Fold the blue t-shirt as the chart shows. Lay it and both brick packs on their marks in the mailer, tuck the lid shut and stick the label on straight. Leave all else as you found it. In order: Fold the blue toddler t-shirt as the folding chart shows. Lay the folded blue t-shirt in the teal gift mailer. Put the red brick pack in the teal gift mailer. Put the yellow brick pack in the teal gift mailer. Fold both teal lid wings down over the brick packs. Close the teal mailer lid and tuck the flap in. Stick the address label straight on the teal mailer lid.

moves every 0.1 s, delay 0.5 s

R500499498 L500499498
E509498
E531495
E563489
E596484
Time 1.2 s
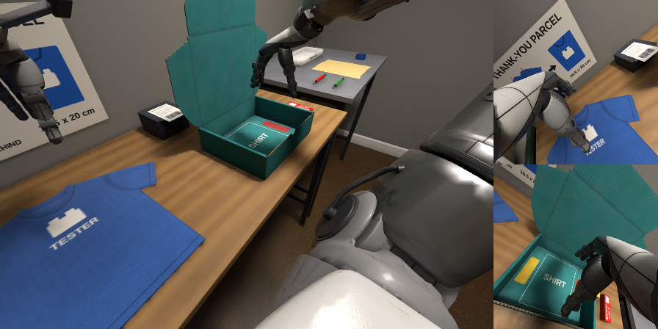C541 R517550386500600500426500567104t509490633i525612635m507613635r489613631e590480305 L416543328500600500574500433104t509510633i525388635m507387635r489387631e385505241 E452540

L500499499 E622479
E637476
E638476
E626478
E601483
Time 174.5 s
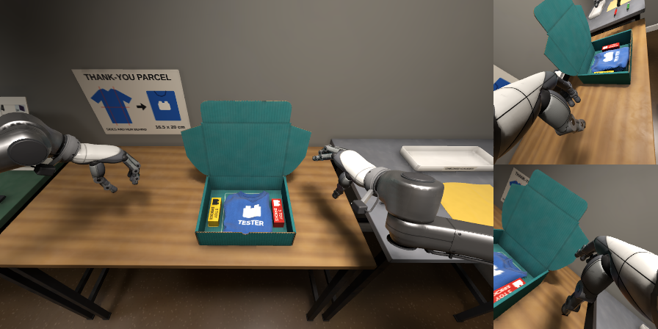C542 R560607356479588542474454585101t509494634i525610636m507612635r489611631e651567263 L412609351505600495427500431037t514476634i525422635m507422635r488422632e349553261 E500542

R517496507492500509500t501505500i500495500m500495500r500495500 L502495513494489490500
R515496507492500510500t501504500i500495500m500495500r500495500 L502495512494490490500
R512496508492500510500t501505500i500495500m500495500r500495500 L503496512495490490500
R510496508492501510500t501504500i500495500m500495500r500496500 L503496512495490490500
R507496508493502510500t500507501m500498500r500495500 L503496512495490489500
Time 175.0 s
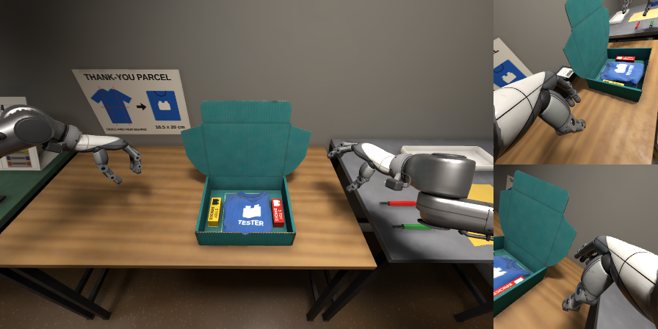C542 R571605359464590526478464591090t510499634i525605635m507605635r489604631e653553258 L413606358523596483441500419037t514476634i525422635m507422635r488422632e351557267 E500542

R505496509493502510500t501521499i500489500m500494499 L503496512496490489500e503505506
R503497509493502510500t500502500i500498500m500497500 L503496511496490489500
R501497509494502511500t500499500i500497500m500495500r500496500 L505496511497490489500
R499497510494503511500t500504500i500496500r500494500 L506497511497490489500
R498496511494504511500t501520497i499488499m500494499 L507497511497490488500
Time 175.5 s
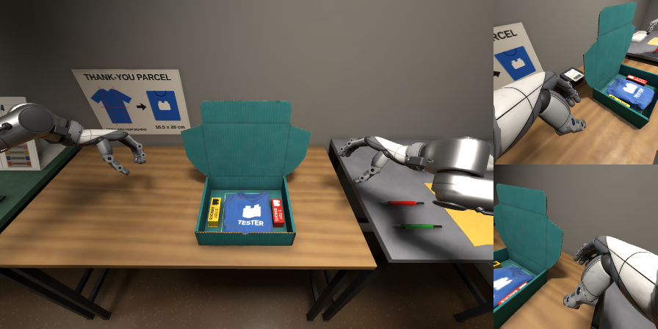C542 R577603364447584513484475596075t511506634i525597635m507597635r489597631e652542261 L416603365545587479458500409037t514476634i525422635m507422635r488422632e352561270 E500542

R497497511494503511500t500501500i500499500m500498500r500499500 L509498510498490488500
R496498512495503511500t499496500i500499500m500496500r500497500 L511498510499490488500
R493499512496504511500t499499500i500498500m500499500r500495500 L513497510499490488500
R491499513496505512500t501515498i500489499m500496500 L513498509499490488500
R490498513496506512500t500501500i500498500m500498500r500499500 L514498509499490488500
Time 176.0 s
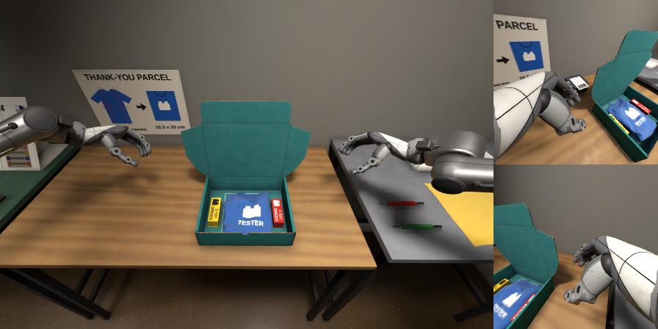C542 R577601369431572506493484598057t513517634i525589635m506591635r489589631e647529271 L419601373566573483476500403037t514476634i525422635m507422635r488422632e353565272 E500542

R487498514496506512500t499497501i501499501m500496501r500497500 L515498510500490487500
R486499514497506512500t499495501i500499500m500496500r500495500 L515499510501490488500
R485499513498505511500i500497500m500495500 L515500508501491489500
R486498511499505510500t500502500i500497500m500495500r500496500 L513499507501492490500
R488498509499504507500t500507499i500496500m500498500 L510499504501494493500
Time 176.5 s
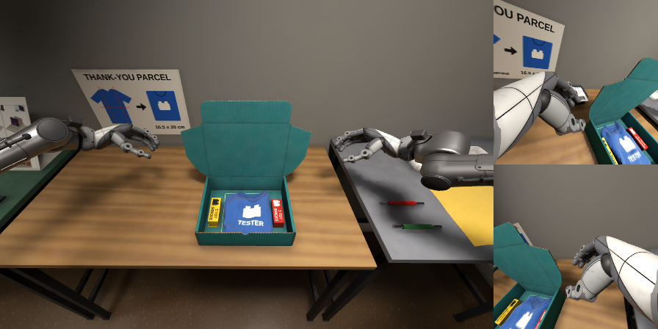C542 R572600377417555506502493600039t515527633i524579635m506586635r489584631e643531279 L426600379583556495495500400037t514476634i525422635m507422635r488422632e354570272 E500542

R492499506499503505500t502519496i499490498m500496499 L507498502501496495500e502497506
R496499502t500499500i500499500m500499500 L504498500e501497504
Rt499494501i500503500m500499500 L502499499500499499500
Ri501506501
hold
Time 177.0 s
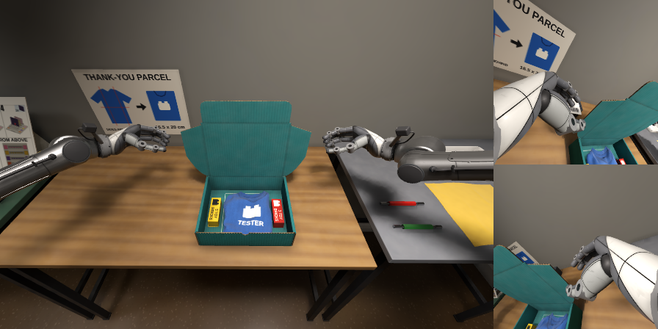C542 R564599384408537512513499599039t514523634i525578635m506579635r489579631e641537286 L434599385592538510511500401037t514476634i525422635m507422635r488422632e356573273 E500542

hold
hold
Re501507500
Re505515495
Re507521492
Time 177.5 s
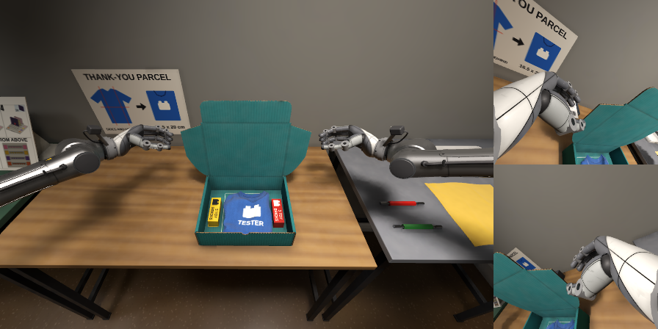C542 R563598386407534513514500599037t514524634i525577635m506578635r489578631e640537287 L436598386593534513514500401037t514476634i525422635m507422635r488422632e356571274 E500542

Re506522493
Re505523494
Re504521496
Re503516496
Re501513498 Le501503501
hold
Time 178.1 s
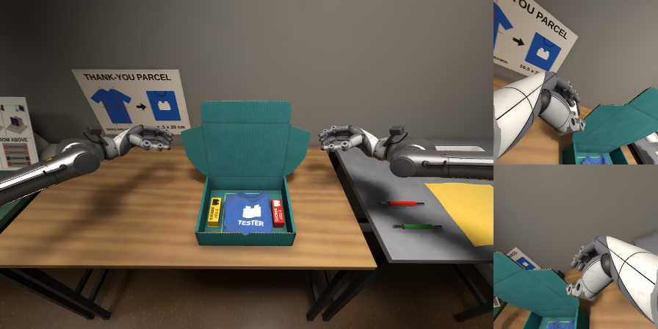C542 R563599386407534513514501599037t514524634i525577635m506578635r489578631e643544283 L436598386593534513514500401037t514476634i525422635m507422635r488422632e356571274 E500542

hold
hold
hold
R498498499
R495498498501499500500
